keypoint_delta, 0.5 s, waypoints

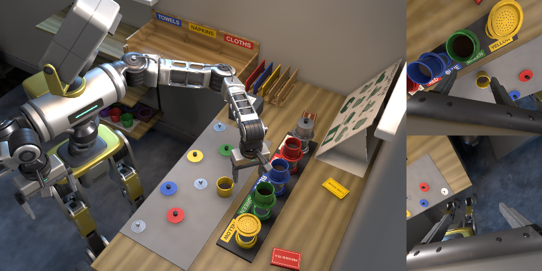R -402 860 594, 0 100 0, -72 0 -70, 110. L 128 1039 804, 0 100 0, -96 1 -27, 75. Base. Camera 1209, -1 73 69, 100 2 0

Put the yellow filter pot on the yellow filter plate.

R500500500 L432569552498500500498501500 B500500500
